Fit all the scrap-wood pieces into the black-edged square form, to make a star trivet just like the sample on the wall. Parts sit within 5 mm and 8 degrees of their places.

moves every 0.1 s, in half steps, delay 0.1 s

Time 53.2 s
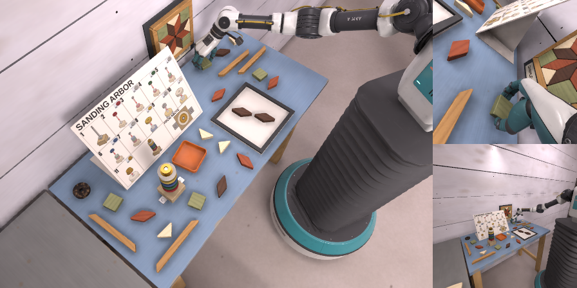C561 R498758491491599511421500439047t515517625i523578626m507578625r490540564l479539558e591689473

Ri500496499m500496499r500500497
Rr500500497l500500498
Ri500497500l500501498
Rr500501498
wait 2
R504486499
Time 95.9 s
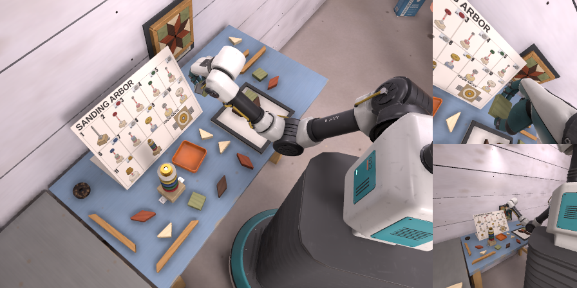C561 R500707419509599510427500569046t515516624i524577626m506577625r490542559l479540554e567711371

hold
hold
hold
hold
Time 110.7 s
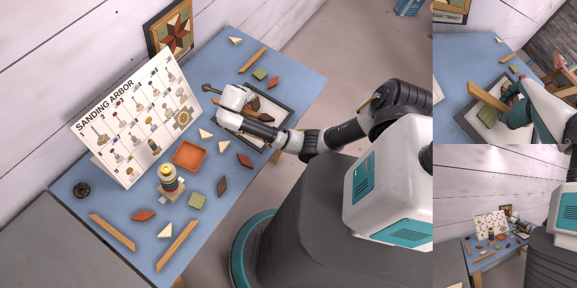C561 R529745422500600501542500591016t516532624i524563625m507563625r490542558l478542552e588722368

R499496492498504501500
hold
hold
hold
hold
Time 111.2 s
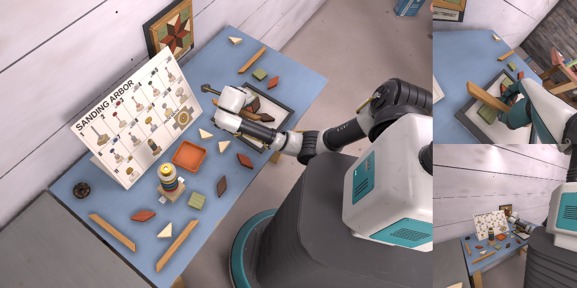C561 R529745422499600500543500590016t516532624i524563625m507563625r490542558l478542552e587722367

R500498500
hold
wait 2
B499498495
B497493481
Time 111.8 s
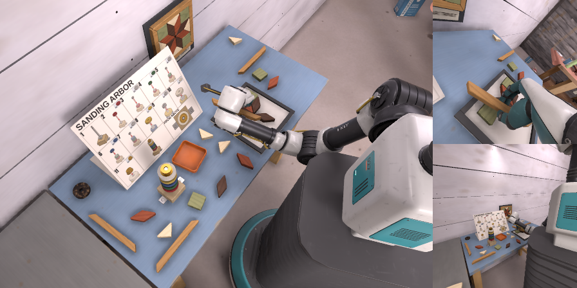C561 R529745422500600500544500590016t516532624i524563625m507563625r490542558l478542552e588722368

R502498499 B494486463
B491481450
B489480444
B490481448
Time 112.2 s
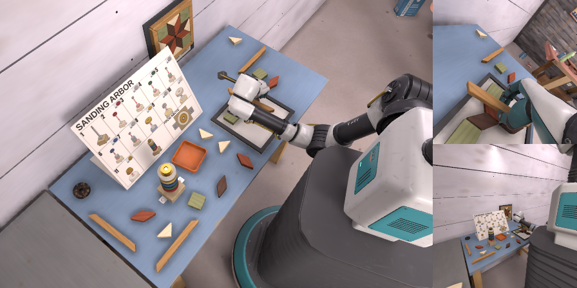C561 R551745438499600500555501583016t516532624i524563625m507563625r490542558l478542552e602722375

B493485460
B496493480
hold
hold
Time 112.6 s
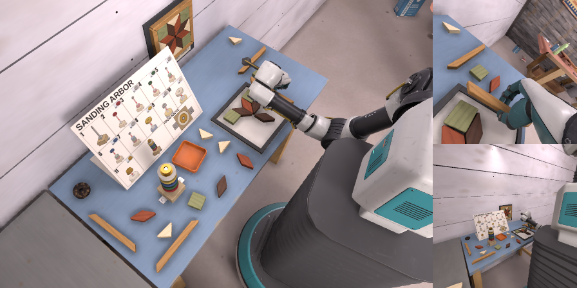C561 R564745444499600500562501579016t516532624i524563625m507563625r490542558l478542552e609722378

hold
hold
hold
hold
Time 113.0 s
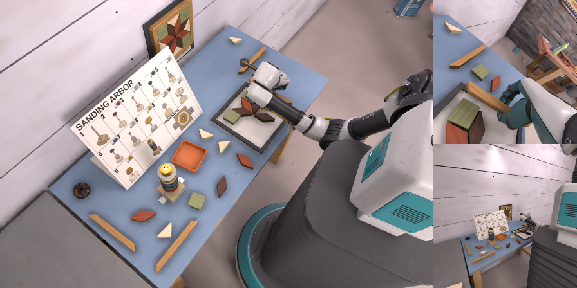C561 R563745444499600500561501579016t516532624i524563625m507563625r490542558l478542552e609721379

hold
hold
R499504496
R499514498
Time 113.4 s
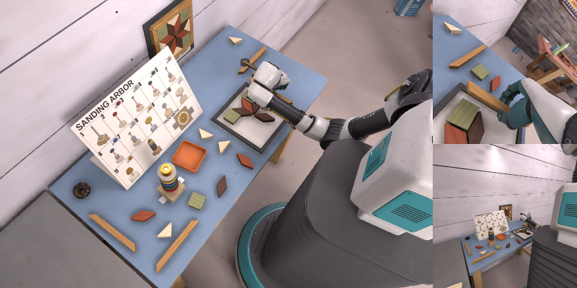C561 R563745444499600500561500579016t516532624i524563625m507563625r490542558l478542552e609722378

R501518497
R499514498
R499508496
hold
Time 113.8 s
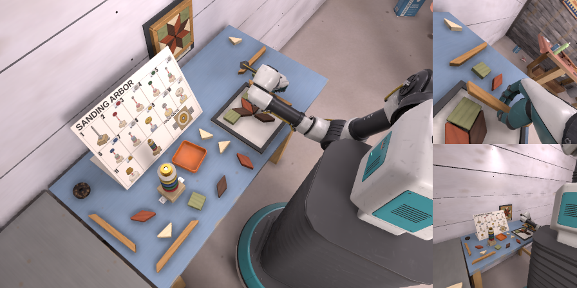C561 R563749444499600500561501579016t516532624i524563625m507563625r490542558l478542552e610722378

hold
hold
hold
R496500495512500492500
R493500492522500484500
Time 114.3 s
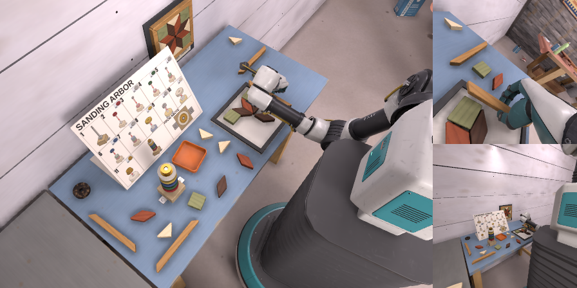C561 R563749444501600502562498579016t516532624i524563625m507563625r490542558l478542552e609722376

R489500487525500481500
R493500490522500484500
R496502493517500488500
R496502495510500493500
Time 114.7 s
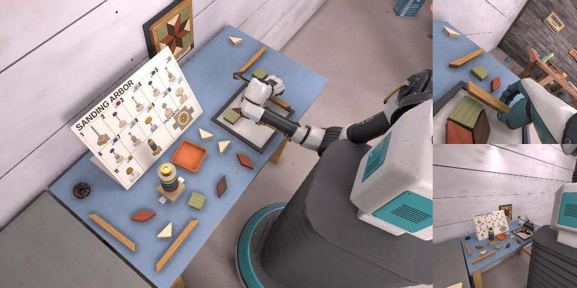C561 R562750443512598517560479577016t516532624i524563625m507563625r490542558l478542552e606722370

R499504496505500496500
R499508498
R501510497
R501508497
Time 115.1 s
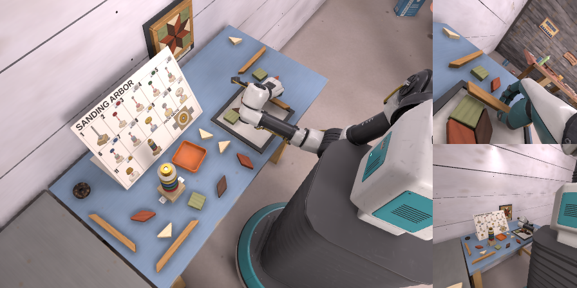C561 R562752443514597519560476577016t516532624i524563625m507563625r490542558l478542552e605722369

R501502496
R499498496
R498498494
R499498496498500501500
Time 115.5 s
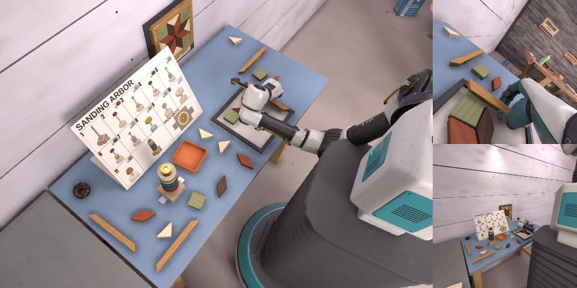C561 R561753443514597519560476577016t516532624i524563625m507563625r490542558l478542552e605722369

R502498499490500507500
R504496505480500515500
R506498506473500521500
R507500508475500521500
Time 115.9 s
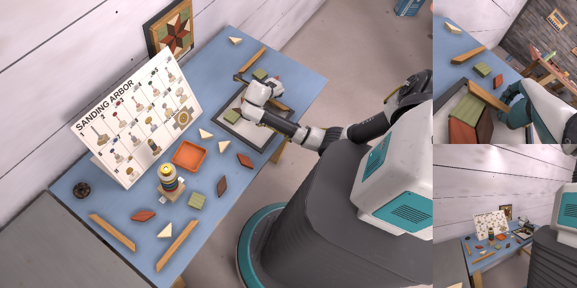C561 R562753443505600508561491578016t516532624i524563625m507563625r490542558l478542552e608722373

R505506503483500512500
R502512499t500504499m500499500
R501510496t500501500i500499500
Rt500499500i500501500m500501500
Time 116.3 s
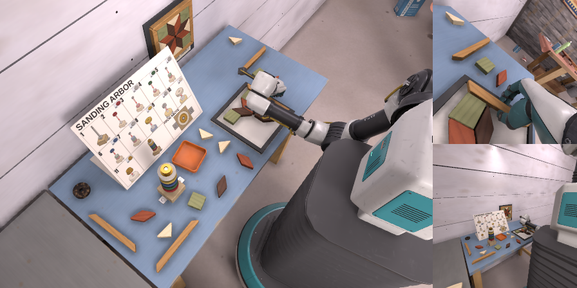C561 R562756443500600500561500579017t516531624i524563625m507563625r490542558l478542552e610722376

R499498498t500498500i500502500m500502500
Ri500502500
hold
hold
hold
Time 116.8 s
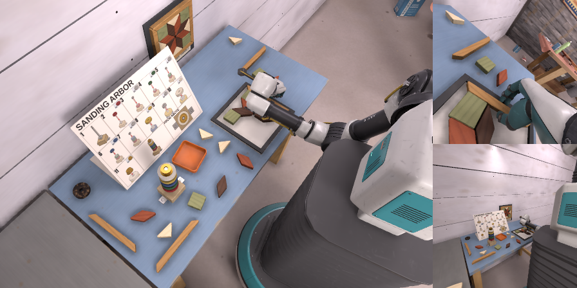C561 R562756443500600500562500579020t515529624i524564625m507565625r490542558l478542552e610722376

R499484498
R499468498t500495500i500507500m500505500r500500501l500500501
R499454503501494502500t500482500i500519500m500518500r500498503l500500502
R501452508500488500500t500481500i500518500m500518500r501497504l501498505
R499466517500478500500t500486500i500512500r501498504l501498504
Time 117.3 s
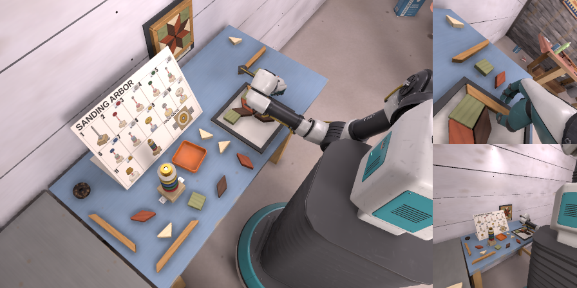C561 R562750444499600500560500580044t515518624i524578625m507577625r490541560l478541554e609722377

R496482527500468500500r500500502l500499502
R495494531500462500500m500502500r500500502l500500502
R495496531502460499500r500500502
R495498531502460499500r500500502
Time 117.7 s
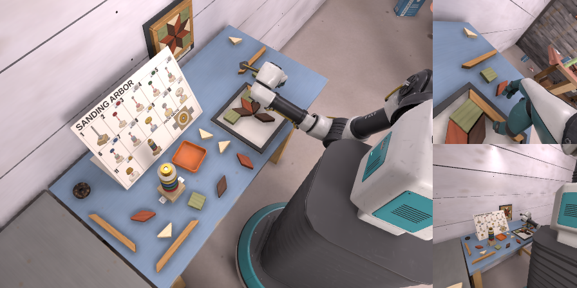C561 R561747449500600500541500591061t515509624i524585625m507585625r490539563l478540558e614722381

R496496533501460502500l500500501
R496496533501460502500r500501501
R496496533500460500500r500501501l500499501
R495496531500458500500
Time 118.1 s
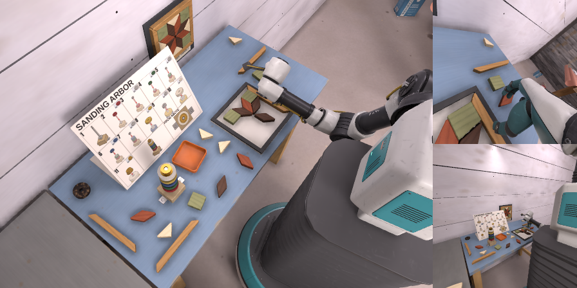C561 R560747456499600500514500599061t515509624i524585625m507585625r490540565l478540559e621721388

R495498531500458500500
R495496531501460502500
R494496533501460502500
R496496533503460501500
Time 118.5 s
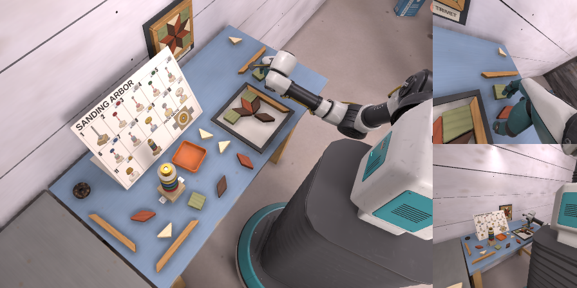C561 R559747463500600500485500599061t515509624i524585625m507585625r490540566l478539560e629718396

R496496533502460499500
R496496533500460500500
R494496533501460502500
R495498531501460502500
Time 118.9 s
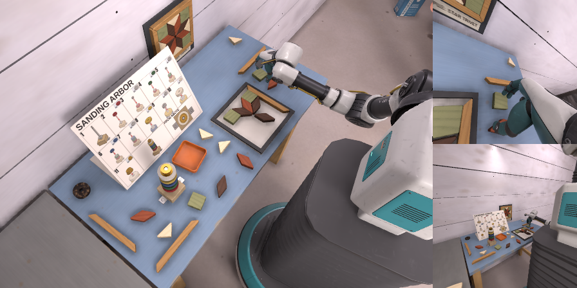C561 R558747470500600500458500591061t515509624i524585625m507585625r490540566l478539560e635713404

R495500531501460502500
R497506528500466500500
R497510522500474500500
R498512513500482500500
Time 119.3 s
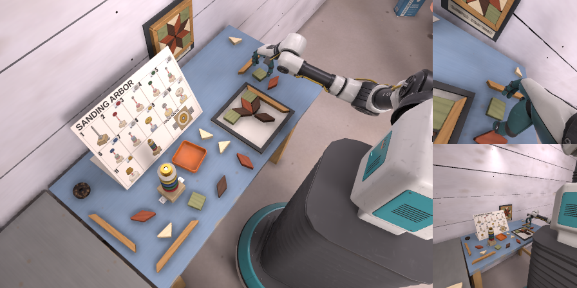C561 R558749477500600500436500577061t515509624i524585625m507585625r490540566l478539560e638709410

R498512507501488502500
R499510503
hold
hold
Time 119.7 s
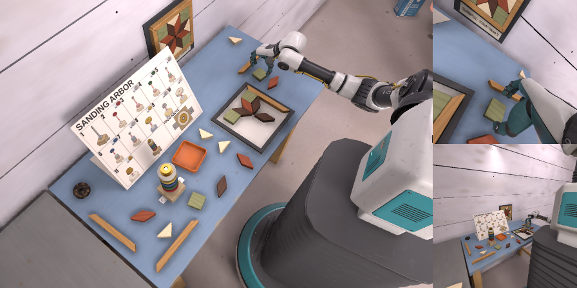C561 R557751478499600500431500572061t515509624i524585625m507585625r490540566l478539560e637708411

hold
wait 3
R501508496501498497500
R501520496t500504500i500496500m499496500
R501526496t500505500i500497500m499498500l501500499
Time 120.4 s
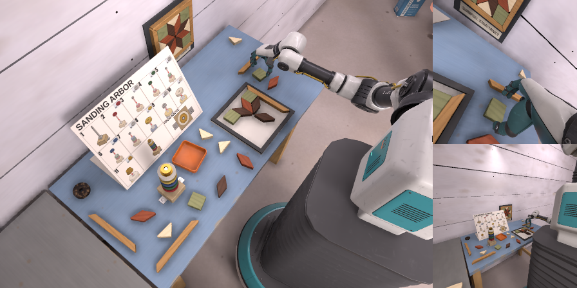C561 R557753478500600500430500572061t515509624i524585625m507585625r490540566l478539560e637709410

R501526497t500505500i500496500m500496500l501500500
R501520497t500505500i500495500m500495500
R499514498i500495500
Rt500501500i500499500m500499500
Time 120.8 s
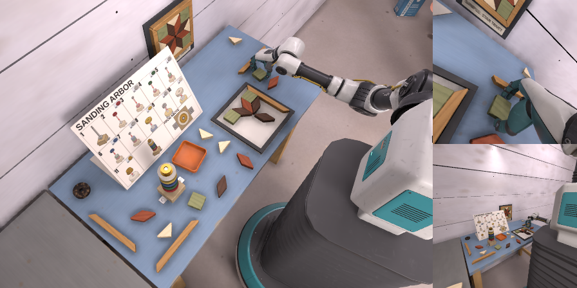C561 R557758478500600500430500572049t515515624i524579625m506579625r490540566l479539560e636711408

Rt500505500i500498500m500499500r500500499l500501499
Rr500500497l500500497
Rt500506500i500497500m500498500
Ri499496500m500497500r500500497l500500497
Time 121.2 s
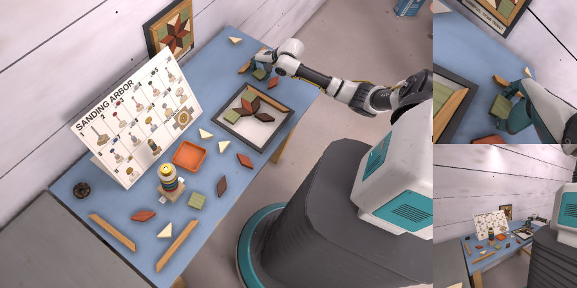C561 R557759478500600500430500572047t515517624i524578625m506579625r490540564l479539558e635711408

Rm500496499r500500497
Rt500505499l500501498
Rt500506499r499501498l500501498
Rm500498500
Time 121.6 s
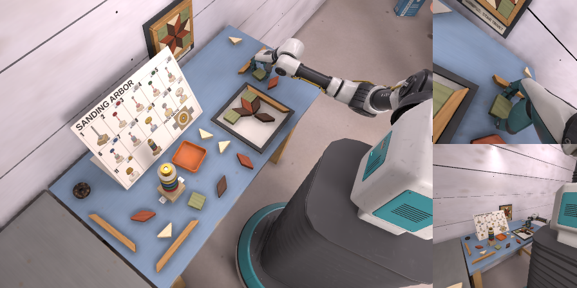C561 R557759478500600500430500572046t515517624i523577626m506578625r490541560l478540554e635711408

hold
R501494497
R501484497
R499470496
R499454492
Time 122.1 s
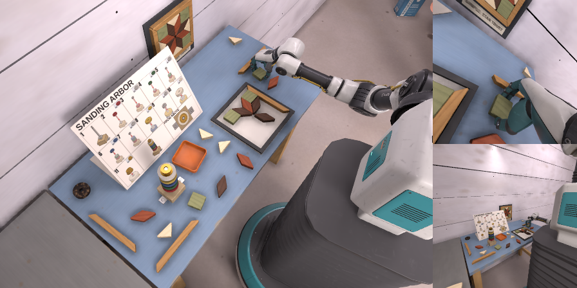C561 R557756478500600500430500572046t515517624i523577626m506578625r490541560l478540554e636710409

R503444482
R509446462500496500500
R513454437500494500500
R519472414499492498500
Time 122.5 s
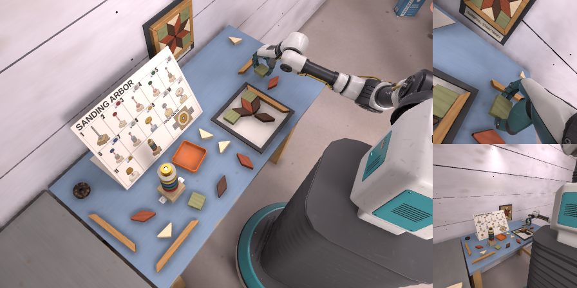C561 R559747471500600501429500570046t515517624i523577626m506578625r490541560l478540554e643708410

R522484398499492498500
R523494390500492500500
R525498387498490501500
R524502385498490501500
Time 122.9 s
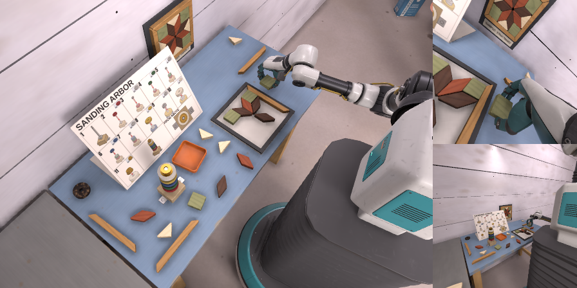C561 R563745451500600501425500566046t515517624i523577626m506578625r490541560l478540554e655710403

R523504390497490499500
R519508403499492498500
R515512422500494500500
R508516447500496500500
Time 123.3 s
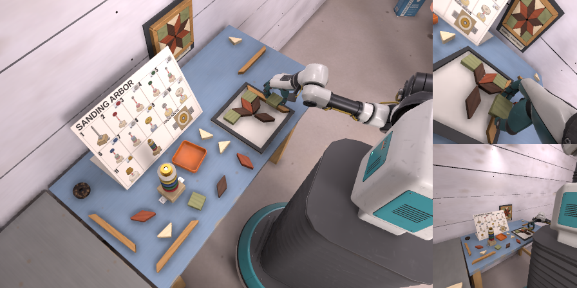C561 R568747431500600501421500562046t515517624i523577626m506578625r490541560l478540554e659716386

R505516469
R502510487
R500506494
R497500499498498501500
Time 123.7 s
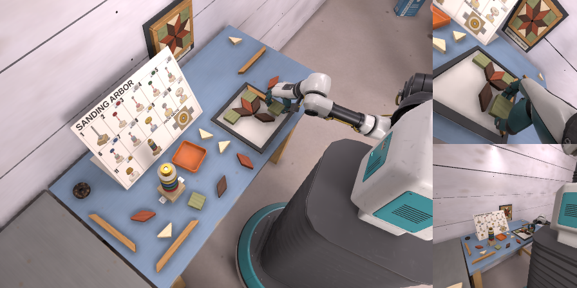C561 R569749427500600501421500561046t515517624i523577626m506578625r490541560l478540554e659718380

R497498499
hold
hold
R497498499
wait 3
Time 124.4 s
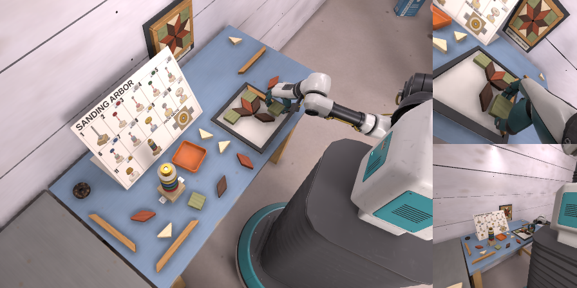C561 R568749427500600500420500560046t515517624i523577626m506578625r490541560l478540554e659718381

hold
R497498499
hold
Rt502506499i500496499m500497499r500501499
R497498499
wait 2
Rt500506500
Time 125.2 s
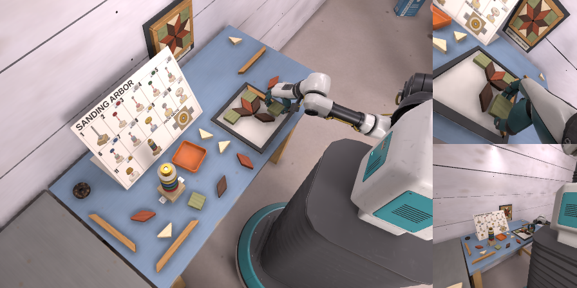C561 R568749428500600500420500560046t516516624i524577625m506577625r490542559l478540554e659718381

hold
hold
hold
hold
R497502499
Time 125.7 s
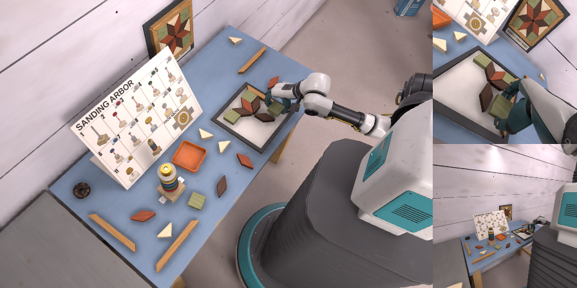C561 R568749428500600500420500560046t516516625i524577625m506577625r490542559l478540554e659718381

R497506499
R497510499
R499510498502498499500
R499510498t499506499i500497500
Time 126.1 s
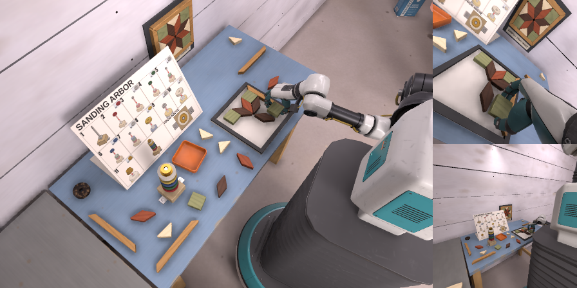C561 R568752428500600500420500560046t516516625i524577625m506577625r490542559l478540554e659718380

R499510498
R497514499
R497518499
R497516499
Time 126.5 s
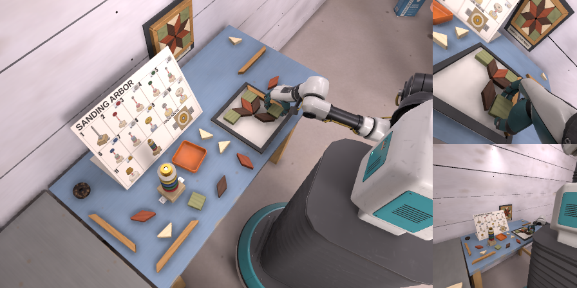C561 R568755428500600501420500560046t515516624i524577625m506577625r490542559l478540554e659719378

R499512498t500504500i500497500m500498500
Rt500502500i500499500m500499500
Rt500499500i500501500m500501500
R497498499t500497500i500504500m500503500
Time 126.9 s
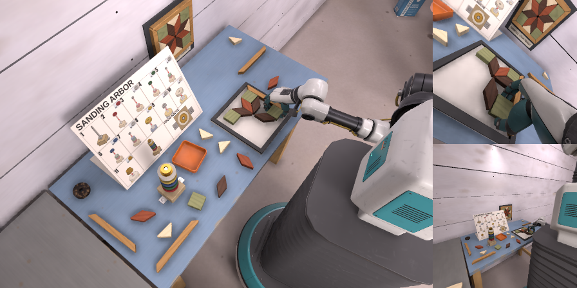C561 R568757428500600501420500560047t515515624i524578626m506578625r490542559l478540554e659719377

Rt500497500m500504500
Rm500502500
Rr500499503l500500502
Rt500499500r500499505
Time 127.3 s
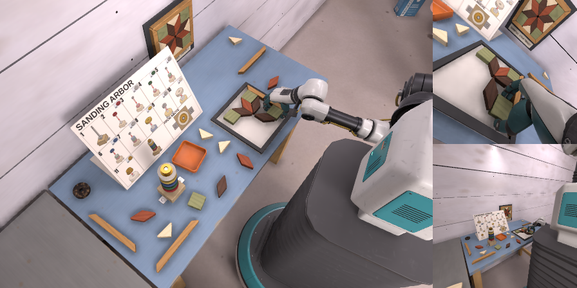C561 R568757428500600501420500560053t515513624i524581626m506581625r490541560l478540554e658719377

hold
Rr500499503l500500502
Rr500500502
Rr500500502
Rl501500501
